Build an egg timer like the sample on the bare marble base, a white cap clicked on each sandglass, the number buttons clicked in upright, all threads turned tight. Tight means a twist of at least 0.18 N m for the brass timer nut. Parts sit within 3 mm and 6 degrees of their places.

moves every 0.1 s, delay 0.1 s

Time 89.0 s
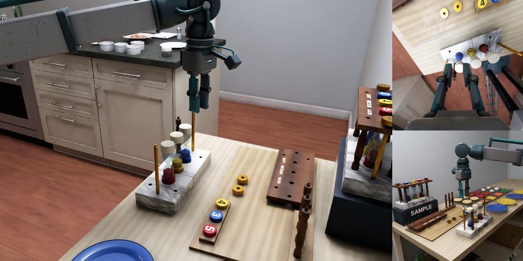C526 R504572432500600501437500423023e478520428

R549500444499515500500
R549500444499515500500
R549500444499515500500
R549500444500515500500
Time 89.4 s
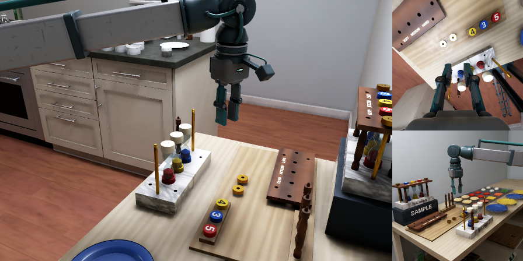C526 R520572414499600500425500434026e494519413

R549501443500515499500
R549501443500515499500
R549504444499515499500
R548508446499514500500
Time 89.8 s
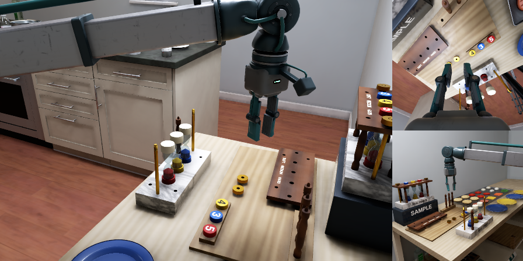C526 R536572397500600501415500447026e509519398

R544518450499513500500
R538527456500511500500
R529528467500509500500
R520524477500506500500
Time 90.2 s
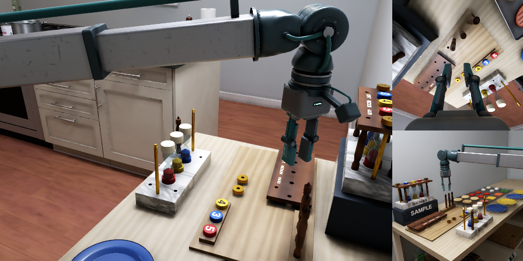C526 R550578381500600500408500460026e524523384

R512515487500504500500
hold
hold
hold
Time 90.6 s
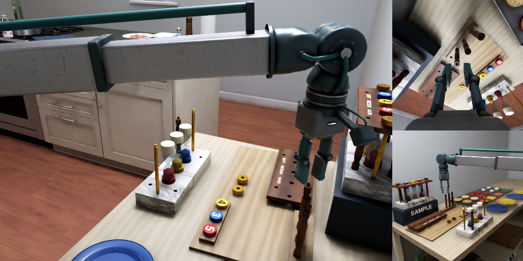C526 R554583377499600500407500464026e529528378

hold
R500505500
R500511500
R500518501
R500521501
